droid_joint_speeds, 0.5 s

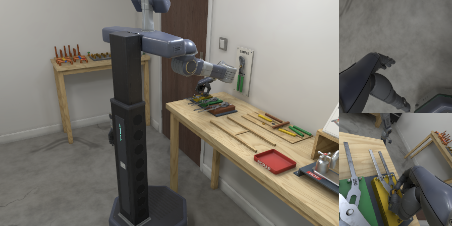R joints 7 72 -85 44 114 -77 -89, 518 30 896, -2 4 -100, -46 89 4, 3, tips 18 33 106, 18 59 107, 7 44 73, -10 40 65, -22 39 58. L joints 90 11 -5 32 2 -35 -7, 107 468 496, -9 -47 -88, -15 -87 48, 96, tips 15 12 123, 21 -106 124, 4 -106 125, -13 -107 122, -28 -104 102. Torso joints 615. Base. Camera -947 -1185 1612, 63 66 -41, 72 -69 0

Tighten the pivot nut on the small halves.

[0.01, 0.00, 0.00, 0.01, 0.00, 0.00, 0.00, 1.00, 0.002, 0.006, -0.002, 0.003, -0.006, -0.001, 0.000, 0.000, -0.009, 0.000, 0.000, -0.008, 0.001, 0.002, -0.005, 0.00, 0.00, 0.00, 0.01, 0.00, 0.00, 0.00, 0.00, 0.000, 0.000, 0.000, 0.000, 0.000, 0.000, 0.000, 0.000, 0.000, 0.000, 0.000, 0.000, 0.000, 0.000, 0.000, 0.000, 0.000, 0.000, 0.000]
